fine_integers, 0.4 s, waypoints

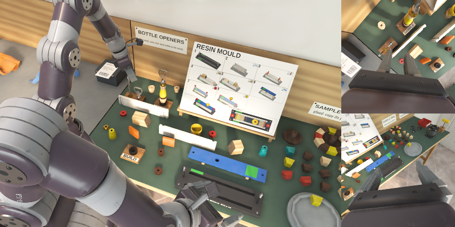R 382 -232 338, 81 18 -55, 24 -97 4, 94. L 377 474 191, 29 -6 -96, -14 -99 2, 34. Base. Camera 144 -449 961, 28 62 -73, 92 -39 2
38172,-23225,33847,-26798,-3606,-14426,9400,37692,47432,19138,30622,-2079,4579,3397,0,0,0

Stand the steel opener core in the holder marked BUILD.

38186,-23183,33843,-26802,-3596,-14431,9400,36623,54158,17606,31140,-546,2979,3397,-4,-2,0
